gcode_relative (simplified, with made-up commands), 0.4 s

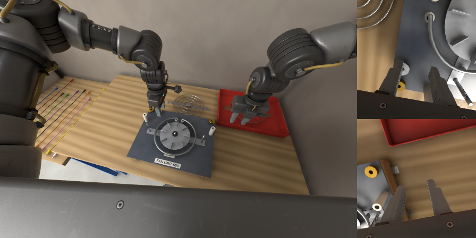R 420 -236 161, 0 0 -100, -18 -98 0, 36. L 486 108 131, 0 0 -100, -98 18 0, 43. Base. Head 3 55. Camera 122 4 584, 57 3 -82, 5 -100 0

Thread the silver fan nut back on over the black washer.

T2 G91 G1 X18.4 Y12.9 Z-5.7
